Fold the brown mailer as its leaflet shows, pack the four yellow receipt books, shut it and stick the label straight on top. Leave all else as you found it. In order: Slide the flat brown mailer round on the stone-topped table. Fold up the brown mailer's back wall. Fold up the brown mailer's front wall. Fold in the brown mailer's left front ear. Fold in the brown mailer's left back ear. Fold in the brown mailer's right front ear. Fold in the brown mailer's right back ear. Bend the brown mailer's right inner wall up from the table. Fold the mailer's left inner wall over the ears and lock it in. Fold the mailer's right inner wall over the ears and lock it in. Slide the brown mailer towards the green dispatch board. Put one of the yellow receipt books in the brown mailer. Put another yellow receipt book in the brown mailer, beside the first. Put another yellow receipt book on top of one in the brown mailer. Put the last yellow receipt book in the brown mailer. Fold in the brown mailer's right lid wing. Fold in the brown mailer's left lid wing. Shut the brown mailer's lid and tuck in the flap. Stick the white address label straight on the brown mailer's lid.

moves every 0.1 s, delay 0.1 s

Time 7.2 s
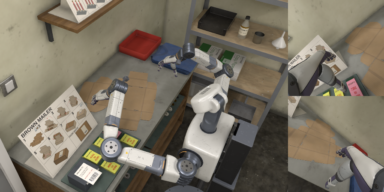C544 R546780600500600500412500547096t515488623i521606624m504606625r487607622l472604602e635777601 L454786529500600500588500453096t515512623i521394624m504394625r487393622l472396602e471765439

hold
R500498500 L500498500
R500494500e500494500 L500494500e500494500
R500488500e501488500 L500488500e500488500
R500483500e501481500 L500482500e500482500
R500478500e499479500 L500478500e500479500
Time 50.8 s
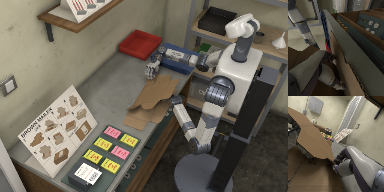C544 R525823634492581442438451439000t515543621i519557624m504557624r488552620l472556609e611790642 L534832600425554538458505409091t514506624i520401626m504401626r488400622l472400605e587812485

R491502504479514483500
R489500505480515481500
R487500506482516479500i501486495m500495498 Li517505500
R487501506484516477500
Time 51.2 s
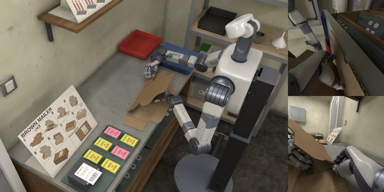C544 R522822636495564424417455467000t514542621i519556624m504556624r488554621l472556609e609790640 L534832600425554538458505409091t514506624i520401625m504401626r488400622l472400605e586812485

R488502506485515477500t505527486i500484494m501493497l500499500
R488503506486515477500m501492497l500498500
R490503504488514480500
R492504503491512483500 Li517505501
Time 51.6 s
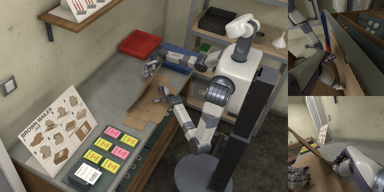C544 R519821637496550413403477491000t514542621i519555624m504556624r488555621l472554609e610790640 L534832600424554538458505409091t514506624i520400625m504401626r488400622l472400605e587812485

R493504501493508488500
R493504499495506491500t504521490i501488495m500495497
R494504498496505492500t501507497i501496498m500498499r500499499
R494504498498507492500t500499500i500501500m500501500r500501500l500501500 Li517505501
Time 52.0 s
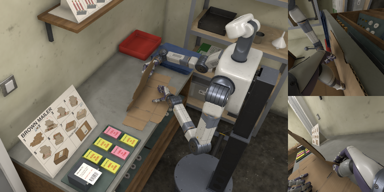C544 R518821638494543410400490502000t514542622i519555624m504556624r488555621l472554609e611791640 L534832600425554538458505409091t514506624i520401625m504401626r488400622l472400605e586812485

R492504502500512488500t500497500i499504500m500503500r500503500l500504500
R490504510503518484500t500500499i499502500m500502500r500502500l500502500 L500523497t522490501i517504501m500499500r500499500l500499500
R493503528506517486500t500498500i499503500m500503500r500503500l500503500e518500513 L502509495495501496500
R500502541508512492500t500493501i500507501m500507501r500509500l500510500 L505495492495503495500t512495501i510502501r500502500l500501501
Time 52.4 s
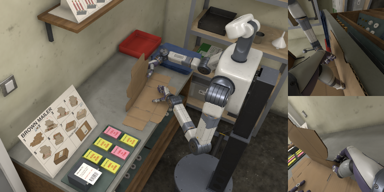C544 R515822640486547413402506519003t514540621i518558624m504558624r488557621l473557609e616794639 L534832599424554537458504409090t515505625i521399625m504400626r488400622l472400605e587812485

R513500542511503498500t501483502i501515501m500514501r500516500l499516500 L510492485495507494500t502493501i501506501m500502500
R527499532514495502500t501490502i502507501m500507501r500508500l500508500 L513494478496509494500t496486501i495510502m500505500r500504500l500502501
R539498513516486503500t501485502i502511500m500512500r500512500l500512500 L513494474498510494500t495473500i494515502m500509500
R545499497517479503500t501494501i501504500m500504500r500504500l500506500 L514494474499511493500t498471498i497515501m500509500r500504500l501504502
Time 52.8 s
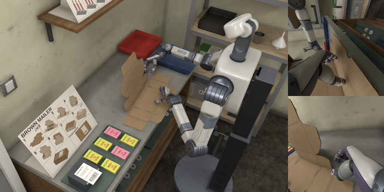C544 R522822654486560421402505521028t514526624i520569626m504569625r488570621l472570609e622792646 L537829594432561540451503413072t518492627i523407627m504404626r488403622l472402606e581811478

R544501488517474502500t501490501i501509500m500509500r500509500l500510500 L516496474499511493500t498512498i499495498m500502500e478483463
R539502486516473503500t500496500i501503500m500503500r500503500l500504500 L519497473499510494500t498518498i500497497m500504499r500507500l500507503e484482463
R527501487516474505500t500492500i500507500m500507500r500506500l500507500 L528499471499509495500t498522499i500493498m500499500r500502500l500501501e496483463
R516501488517475507500t500496500i500503500m500503500r500503500l500504500 L536501471500507496500e508485465
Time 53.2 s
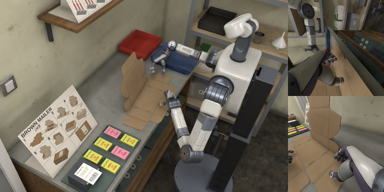C544 R540823650509579439401500485047t515516624i521578625m504578625r488579621l472581610e633790651 L546828582445567549439507421068t515494625i521411626m504410625r488409622l472409608e572803461

R508500489518476509500t500494500i500506500m500505500r500505500l500505500 L543508475e524489471
R505501488518477511500t500496500m500504500r500504500l500504500 L543514481e533493478
R502501487518478512500t500496500i500504500m500504500r500504500 L529512490e525497488
R501502486518479513500t500496500i500504500m500505500r500504500l500503500 L512506496e511499496
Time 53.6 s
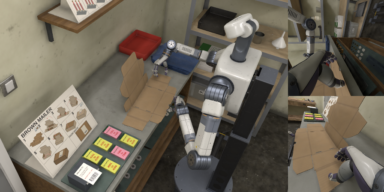C544 R542823647514591461410496458058t515510625i521583625m504583625r488584621l472587610e633789653 L560831573448568551436508423075t515498625i521408626m504409626r488408622l473408608e579800452

R499502484517479513500 L501502500e502500500
R497503481517478514500t500496500i500504500m500504500r500504500l500503499 Le500500501
R491503475515478513500
R486504468514478513500t500496500i500503500m500503500r500503500l500503499
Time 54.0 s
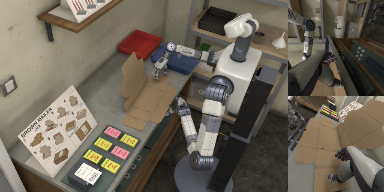C544 R541824641505599488427495432067t515506625i521588626m504588625r488588621l472589609e633789653 L561832573448568551436508423075t515498625i521408626m504409626r488408622l473408608e582800451

R477505460511480511500r500502500
R470505455509482509500i500502500m500502500r500503500l500504498
R466505452507485507500t500499500r500502500
R466506452505487506500t500498500i500502500m500502500r500502500l500502499
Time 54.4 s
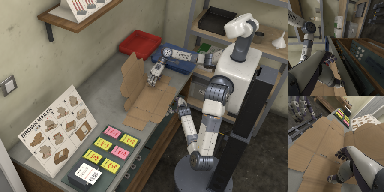C544 R531826626492600502448498415072t515503625i521590626m504591625r488591621l473591609e626791649 L561832573447568551436508423075t515498625i521408626m504409626r488408622l473408608e582800451

R469509454504489505500
R472512461504491504500
R483515476503494503500
R493516490
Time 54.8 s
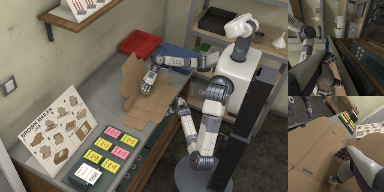C544 R518831609486599507462501408076t515501625i521592626m504592625r487593621l473590609e611792639 L561832573447568551436508423075t515498625i521408626m504409626r488408622l473408608e582800451

R500517499
R501521501
R501522501
Ri501503500
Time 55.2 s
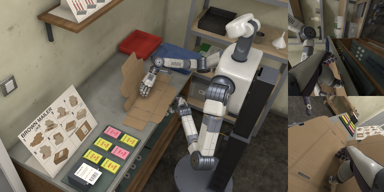C544 R517832608483598506462499407075t514501624i520590625m504592625r487593621l473590609e611792638 L562831573447568551436508423075t515498625i521408626m504409626r488408622l473408608e582800451

hold
Rt501502500i502505500
Rt501503500i502506500
Ri502506500
Rt502503500i502507500
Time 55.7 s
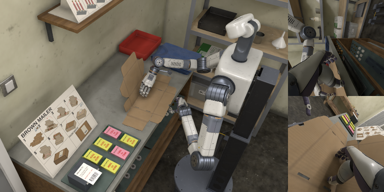C544 R517832608482598505462498407076t514500624i520589625m504592625r487593621l473590609e611792638 L562832573447568551436508423075t515498625i521408626m504409626r488408622l473408608e582800451

L495501501
Rt502504501 L493502502
Ri502507500
Ri502508500
hold
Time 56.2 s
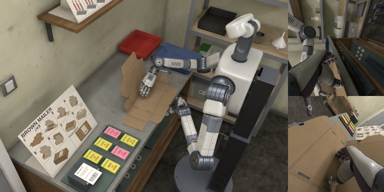C544 R517832609482598505462498407075t515501624i521590625m504592625r487593621l473591609e611792638 L561832573447568551436508423075t515498625i521408626m504409626r488408622l473408608e581800451

Rt502504501
Ri502509500
L496508500
L496517500
Rt501502500i501505499 L492519502
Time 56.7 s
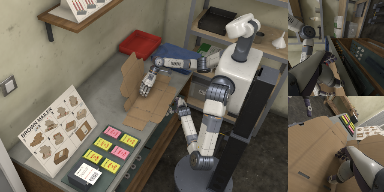C544 R517831609482598505462498407074t515502625i521591626m504592625r487593621l473591609e611792638 L561835573447568551436508423075t515498625i521408626m504409626r488408622l473408608e581800451

Rt500506501i500500499m500498500 L486511505
Rt500511501i500497500m500497500 L484502506
Ri500496501m500497500 L487495505
Rt501510500i501499501m500499500 L491491506
